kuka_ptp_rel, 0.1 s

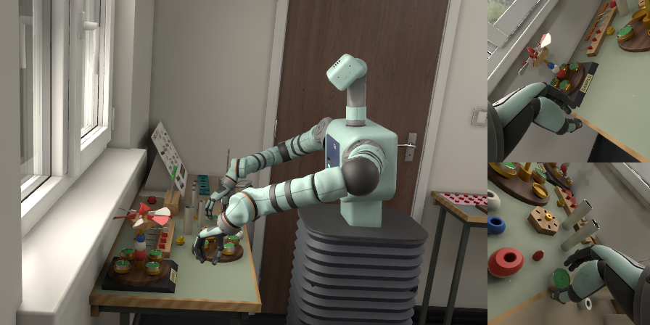R joints 32 61 -43 112 63 -59 38, 468 -221 26, -1 0 -100, 85 52 0, 46, tips 13 10 105, 20 69 106, 6 68 105. L joints 61 92 -74 104 97 -33 13, 499 376 113, 0 0 -100, -91 42 0, 19, tips 13 -24 105, 20 -55 105, 5 -55 105. Torso joints 241. Base. Camera 532 1634 689, -8 -97 -23, -99 6 9

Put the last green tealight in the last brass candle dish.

R: PTP_REL {A1 -0.08, A2 -0.09, A3 -0.04, A4 -0.11, A5 -0.15, A6 0.12, A7 -0.07}
R: GRIP(37.9)
R: SET_thumb({thumb_x 0.1, thumb_y 1.5, thumb_z 0.0})
R: SET_index({index_x 0.0, index_y -1.5, index_z 0.0})
R: SET_middle({middle_x 0.0, middle_y -1.8, middle_z 0.0})
L: GRIP(18.9)
